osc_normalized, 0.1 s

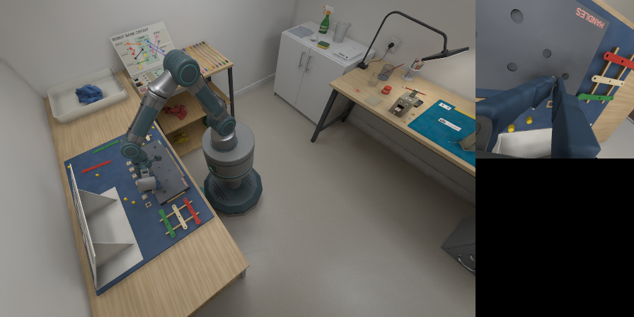R 487 117 903, 1 30 -95, 0 95 30, 4. Base. Camera 399 710 1778, -31 -47 -83, -82 58 -2

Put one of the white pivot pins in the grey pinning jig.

[-0.060, -0.024, -0.004, 0.000, 0.000, 0.000, 1.00, 0.000, 0.000, 0.000]
